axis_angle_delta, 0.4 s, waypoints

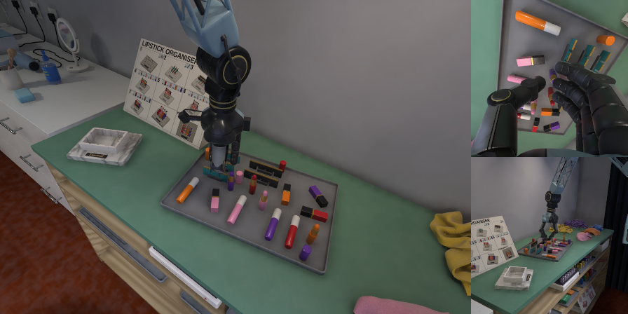R 675 -189 129, 8 1 -100, 94 33 8, 12, tips 0 -19 176, 30 17 178, 0 16 178, -30 16 178. Camera 224 -422 581, 70 30 -65, 45 -89 8

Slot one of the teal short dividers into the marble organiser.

position: 4.5 4.2 -5.9; rotation: 0.11 -0.07 -0.99 16.4; gripper: 1.2; thumb: 0.0 -0.1 -0.1; index: 0.0 0.0 0.0; middle: 0.0 0.0 0.0; ring: 0.0 0.0 0.0
